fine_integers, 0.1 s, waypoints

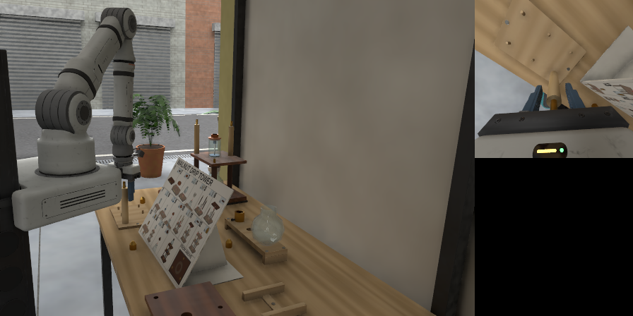R 342 125 832, 0 0 -100, 23 -97 0, 46. Base. Camera -512 -984 1293, 79 57 -22, 59 -81 3
34201,12519,83170,-31191,-3666,-5,4617,0,0,0

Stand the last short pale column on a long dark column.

34160,12490,83111,-31243,-3648,32,1517,61,0,0
